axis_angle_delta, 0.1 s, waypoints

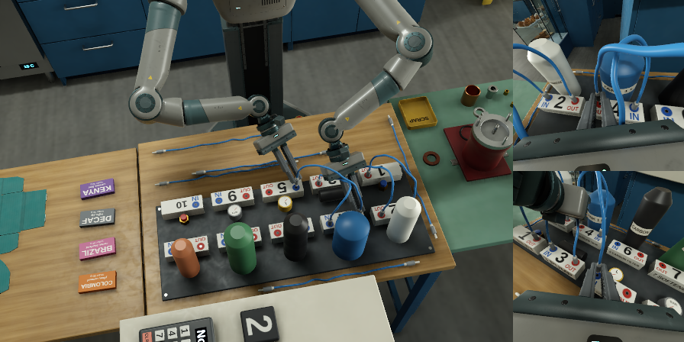R 635 23 901, 69 33 -64, 42 -91 -1, 12. L 783 189 901, 74 20 -64, 26 -97 0, 11. Base. Camera 1499 -174 2326, -54 5 -84, 16 99 -5

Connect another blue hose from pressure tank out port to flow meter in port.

right position: -0.1 -0.1 -1.1; rotation: -0.30 0.69 0.65 0.3; gripper: 0.0
left position: 0.0 0.0 -1.0; rotation: 0.84 0.54 0.10 0.4; gripper: 0.0
base: 0.0 0.0 0.0
